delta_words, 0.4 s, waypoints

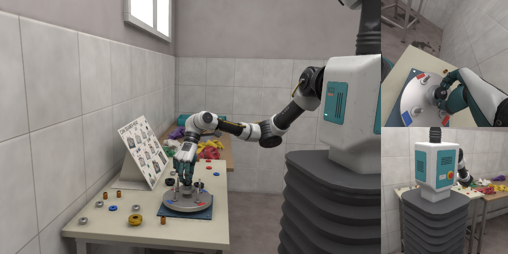R -1 415 1050, 0 100 1, -40 1 -92, 32, tips 15 24 125, 24 70 126, 6 71 126, -10 40 66, -21 39 60. Base. Camera 1379, 0 20 98, 100 -2 0

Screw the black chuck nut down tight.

R left 2 down 7 near 1 ccw 11 close 17t500511497i498493499m499495498r500500497l501500497 B500500499
